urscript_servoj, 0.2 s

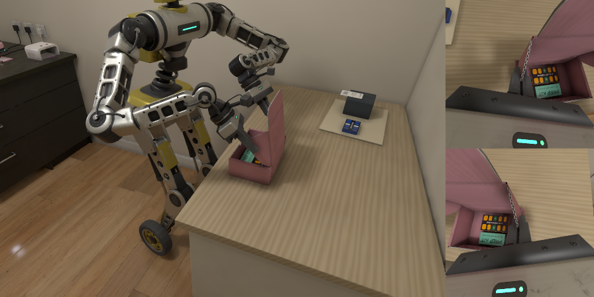R joints 28 46 -30 116 44 -68 13, 510 -196 127, 62 29 -72, 47 -88 5, 2. L joints 68 19 -87 113 26 -94 85, 466 9 127, 69 -1 -72, -7 -100 -5, 2. Torso joints 397. Base. Camera 831 -833 600, -46 69 -56, 82 57 2
servoj([0.4854, 0.8021, -0.5286, 2.0247, 0.7693, -1.1903, 0.2223]) # right
rq_move(250) # right
servoj([1.1938, 0.3274, -1.5244, 1.9691, 0.4456, -1.6454, 1.4763]) # left
rq_move(250) # left
set_torso([0.397])
set_base([0.000, 0.000, 0.0000])

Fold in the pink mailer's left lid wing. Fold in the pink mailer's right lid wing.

servoj([0.4057, 0.7375, -0.5252, 2.1074, 0.5235, -1.2263, 0.4685]) # right
rq_move(255) # right
servoj([1.1651, 0.2117, -1.5541, 1.8977, 0.3552, -1.7891, 1.6698]) # left
rq_move(255) # left
set_base([0.000, 0.000, -0.0001])
